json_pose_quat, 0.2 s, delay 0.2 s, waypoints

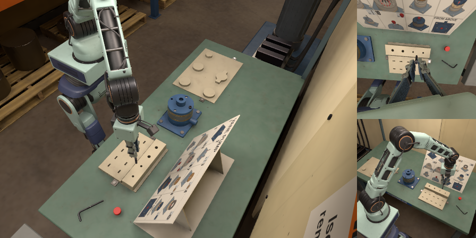R 470 -277 167, 0 0 -100, 33 -94 0, 10. Base. Camera 809 -616 924, -29 55 -78, 86 51 4
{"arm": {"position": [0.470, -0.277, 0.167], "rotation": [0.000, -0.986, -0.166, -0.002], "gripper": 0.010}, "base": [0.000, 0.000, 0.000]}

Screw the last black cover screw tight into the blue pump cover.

{"arm": {"position": [0.467, -0.232, 0.177], "rotation": [0.001, -0.949, -0.314, -0.003], "gripper": 0.000}, "base": [-0.001, 0.000, 0.000]}
